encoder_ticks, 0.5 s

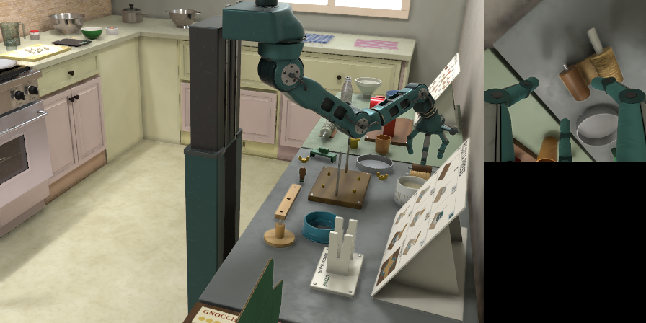R joints -45 49 63 -12 -74 -162, 521 413 931, 0 0 -100, -89 -45 0, 96, tips 0 -56 153, 48 28 153, -49 28 153. Torso joints 655. Base. Camera 435 -1467 1658, -28 87 -40, 95 31 2
1533,2611,2764,1906,1200,203,96,0,-56,153,48,28,153,-49,28,153,655,0,0,2048

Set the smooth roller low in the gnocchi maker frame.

1535,2603,2762,1911,1216,202,96,0,-56,152,49,28,152,-49,28,152,655,0,0,2048
